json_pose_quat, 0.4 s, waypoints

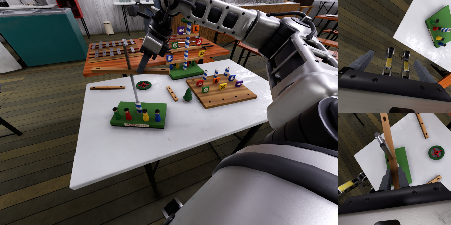R 496 -229 250, 34 39 -85, 75 -66 0, 19. L 385 119 354, 0 0 -100, 0 -100 0, 110. Base. Head -38 45. Camera 104 -50 451, 56 -43 -71, -61 -79 0
{"right": {"position": [0.496, -0.229, 0.250], "rotation": [0.112, -0.876, -0.399, -0.246], "gripper": 0.019}, "left": {"position": [0.385, 0.119, 0.354], "rotation": [0.000, -1.000, -0.001, 0.000], "gripper": 0.110}, "base": [0.000, 0.000, 0.000], "head": [-0.656, 0.787]}

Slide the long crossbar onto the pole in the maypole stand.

{"right": {"position": [0.496, -0.228, 0.159], "rotation": [0.112, -0.876, -0.400, -0.245], "gripper": 0.000}, "left": {"position": [0.386, 0.120, 0.354]}, "head": [-0.653, 0.785]}
